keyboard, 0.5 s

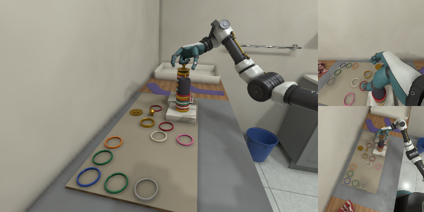R 112 159 721, -32 66 -68, -93 -10 34, 74, tips 15 3 124, 24 91 126, 6 91 125, -10 41 66, -21 39 60. Base. Camera 438, 1 45 89, 100 -2 0

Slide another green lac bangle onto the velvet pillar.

> a66 f6 s94 q5
